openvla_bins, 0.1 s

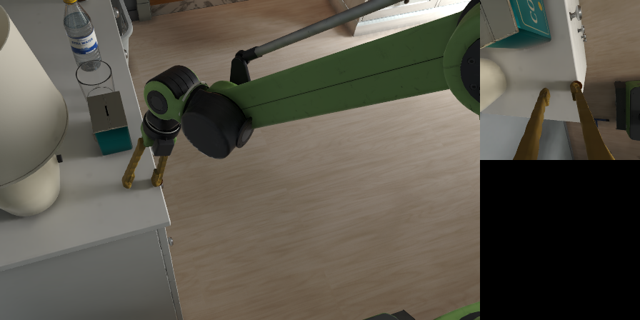R -206 41 972, -36 61 70, 88 -3 47, 45. Camera 1722, 5 -56 -83

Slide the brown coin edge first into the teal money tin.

130 125 125 127 122 132 120
